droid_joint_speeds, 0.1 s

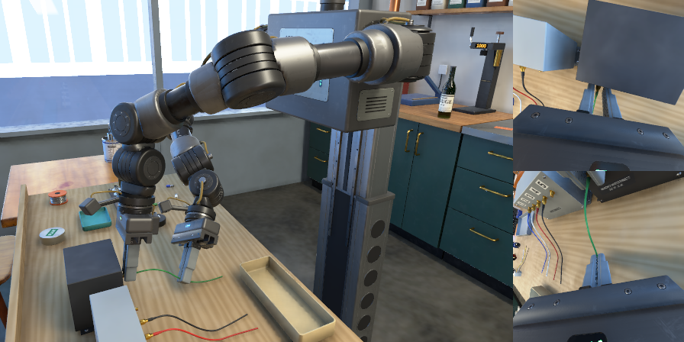R joints 62 2 -108 82 -12 -40 -52, 530 152 26, 51 55 -66, 31 -83 -46, 1. L joints 89 5 -120 66 -64 -5 -30, 639 148 74, 21 16 -96, -4 -98 -17, 15. Torso joints 844. Base. Camera 758 802 512, -49 -80 -34, -86 52 2

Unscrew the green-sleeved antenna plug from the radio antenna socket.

[0.00, 0.01, 0.00, 0.00, 0.01, 0.01, 0.00, 1.00, -0.02, 0.05, 0.04, -0.01, 0.06, 0.05, -0.05, 1.00, 0.000, 0.000, 0.000, 0.00]
